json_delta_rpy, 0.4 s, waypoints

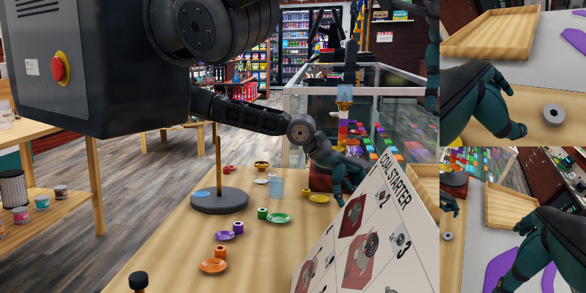R 404 -399 340, 0 0 -100, 100 0 0, 96, tips 15 -12 123, 21 106 124, 4 106 125, -13 107 122. L 565 -182 52, -20 -35 -91, -88 48 1, 36, tips 15 -12 124, 15 -82 125, 6 -44 75, -10 -40 66. Base. Camera -326 -595 437, 69 68 -25, 70 -71 -2

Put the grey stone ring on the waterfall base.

{"right": {"position": {"x": 0.0, "y": 0.0, "z": -0.1}}, "left": {"position": {"x": -43.3, "y": -36.6, "z": -2.4}, "rotation": {"roll": -0.1, "pitch": -0.6, "yaw": 6.8}, "thumb": {"thumb_x": 0.0, "thumb_y": 0.1, "thumb_z": 0.0}, "index": {"index_x": 0.0, "index_y": -0.2, "index_z": 0.0}, "middle": {"middle_x": 0.0, "middle_y": 0.0, "middle_z": 0.1}, "ring": {"ring_x": 0.0, "ring_y": 0.0, "ring_z": 0.1}}}
